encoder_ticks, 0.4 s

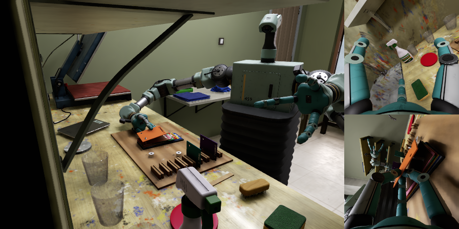R joints 36 73 -53 79 -32 84 -118, 461 -347 63, 27 96 -5, -26 2 -96, 0, tips 0 -9 147, 6 4 146, -5 5 146. L joints 44 39 -11 139 66 -89 137, 541 197 287, 91 -40 -8, -41 -90 -16, 142, tips 0 82 147, 71 -41 147, -71 -41 147. Torso joints 352. Base. Camera 1116 298 445, -74 -59 -32, -62 78 -1
2455,2876,1439,2949,1680,3008,705,0,0,-9,147,6,4,146,-5,5,146,2549,2492,1923,3626,2798,1039,3603,142,0,82,147,71,-41,147,-71,-41,147,352,0,0,2048

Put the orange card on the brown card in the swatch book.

2455,2877,1438,2949,1675,3003,707,1,0,4,139,-10,-6,135,9,-5,135,2549,2492,1923,3626,2798,1039,3603,142,0,82,147,71,-41,147,-71,-41,147,352,0,0,2048
